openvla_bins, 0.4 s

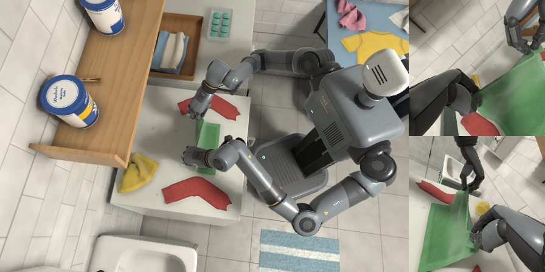R -16 -88 1176, -4 38 92, -68 67 -30, 0, tips 20 42 122, 25 59 125, 6 56 124, -13 51 121. L -41 88 1116, -6 32 95, 95 31 -4, 0, tips 17 -44 121, 24 -57 124, 6 -57 123, -13 -53 121. Base. Camera 2095, 0 -33 -94

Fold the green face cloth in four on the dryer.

109 131 144 132 131 127 0 128 128 128 128 128 128 128 128 128 128 128 128 109 132 145 127 132 126 0 128 128 128 128 128 128 128 128 128 128 128 128 128 128 128
